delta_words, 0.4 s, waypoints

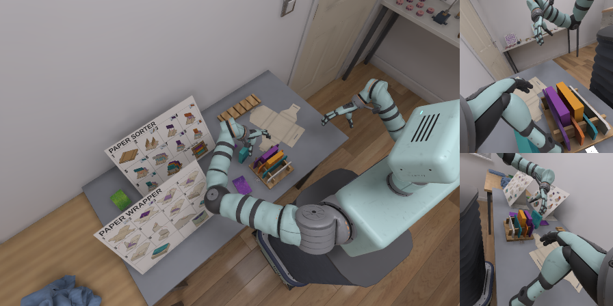R 479 914 599, -4 92 -40, -99 0 12, 81, tips 12 -22 97, 18 100 97, 4 101 99. L 138 951 516, 32 89 -31, -70 0 -72, 81, tips 13 22 97, 18 -100 97, 3 -101 99. Base. Camera 1107, 1 89 45, 100 -1 0

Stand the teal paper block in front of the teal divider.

R left 1 up 1 away 1 close 1t500500500i500500500m500500500 L left 54 down 22 away 26 tipaway 2 ccw 9 tipleft 2t501501500i500500500m500500500 B500500500
